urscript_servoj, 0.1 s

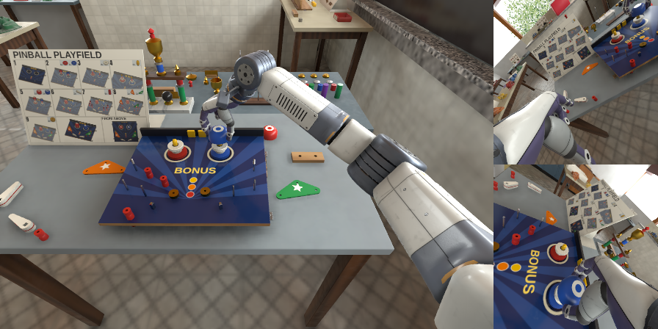R joints 71 21 -55 70 67 -72 -8, 687 -62 922, 0 0 -100, 68 74 0, 50, tips 15 13 124, 24 79 125, 6 79 125, -10 43 56, -22 42 51. L joints -26 67 59 128 82 -91 13, 377 442 1006, 0 0 -100, -99 10 0, 72, tips 15 13 123, 15 -106 124, 6 -43 75, -10 -40 66, -22 -39 59. Torso joints 619. Base. Head -13 44. Camera 130 -18 1334, 70 -16 -70, -22 -98 0
servoj([1.2368, 0.3590, -0.9560, 1.2259, 1.1729, -1.2599, -0.1407]) # right
rq_move(121) # right
set_thumb([0.015, 0.013, 0.124]) # right
set_index([0.024, 0.079, 0.125]) # right
set_middle([0.006, 0.079, 0.125]) # right
set_ring([-0.010, 0.043, 0.056]) # right
set_little([-0.022, 0.042, 0.051]) # right
servoj([-0.4525, 1.1745, 1.0254, 2.2265, 1.4265, -1.5809, 0.2257]) # left
rq_move(63) # left
set_thumb([0.015, 0.013, 0.123]) # left
set_index([0.015, -0.106, 0.124]) # left
set_middle([0.006, -0.043, 0.075]) # left
set_ring([-0.010, -0.040, 0.066]) # left
set_little([-0.022, -0.039, 0.059]) # left
set_torso([0.619])
set_base([0.000, 0.000, 0.0000])
set_head([-0.2210, 0.7687])

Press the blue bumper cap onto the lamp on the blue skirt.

servoj([1.2360, 0.3596, -0.9568, 1.2283, 1.1695, -1.2571, -0.1401]) # right
rq_move(160) # right
set_thumb([0.017, 0.043, 0.118]) # right
set_index([0.022, 0.063, 0.122]) # right
set_middle([0.006, 0.063, 0.121]) # right
rq_move(65) # left
set_little([-0.021, -0.039, 0.060]) # left
set_base([0.000, 0.000, -0.0001])
